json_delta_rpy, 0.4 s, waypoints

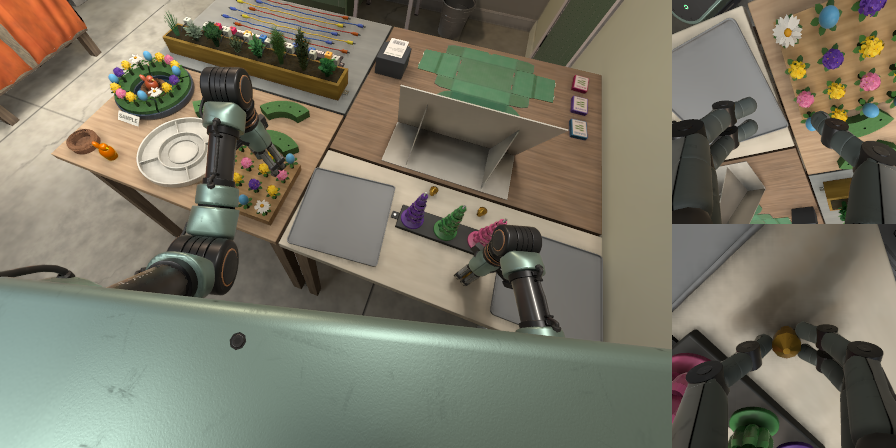R 380 -344 30, 0 0 -100, -66 75 0, 21, tips 0 -19 146, 12 19 147, -12 20 147. L 556 230 229, 9 -7 -99, 59 81 -1, 50, tips 0 34 146, 12 -33 147, -12 -33 147. Base. Camera 115 6 815, 43 5 -90, 10 -99 0

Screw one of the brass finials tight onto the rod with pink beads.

{"right": {"position": {"x": 2.2, "y": -1.4, "z": 23.9}, "grip": 0.03, "thumb": {"thumb_x": 0.0, "thumb_y": 13.8, "thumb_z": -6.3}, "index": {"index_x": 0.0, "index_y": -10.0, "index_z": -3.4}, "middle": {"middle_x": 0.0, "middle_y": -9.2, "middle_z": -3.1}}, "left": {"position": {"x": 0.0, "y": -0.5, "z": -0.1}, "rotation": {"roll": 0.5, "pitch": -0.2, "yaw": -0.6}, "thumb": {"thumb_x": 0.0, "thumb_y": 0.1, "thumb_z": 0.0}, "index": {"index_x": 0.0, "index_y": 0.3, "index_z": -0.1}, "middle": {"middle_x": 0.0, "middle_y": 0.2, "middle_z": -0.1}}}
